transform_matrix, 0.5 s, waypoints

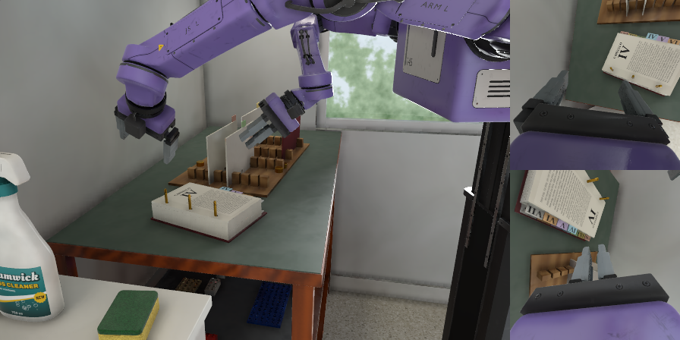R 488 -112 169, 79 7 -61, 59 18 79, 15. L 688 52 209, 21 -62 -76, -87 24 -44, 94. Base. Camera 464 861 436, 1 -94 -34, -100 0 -1
right matrix: -0.161 0.588 0.793 0.488 0.982 0.179 0.067 -0.112 -0.103 0.789 -0.606 0.169; gripper: 0.015
left matrix: -0.453 -0.865 0.214 0.688 -0.749 0.240 -0.617 0.052 0.483 -0.440 -0.758 0.209; gripper: 0.094
base: 0.000 0.000 0.000

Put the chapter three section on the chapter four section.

right matrix: 0.121 0.915 0.386 0.510 0.960 -0.009 -0.280 -0.173 -0.253 0.404 -0.879 0.216
left matrix: -0.453 -0.865 0.214 0.688 -0.750 0.240 -0.617 0.052 0.482 -0.440 -0.758 0.209
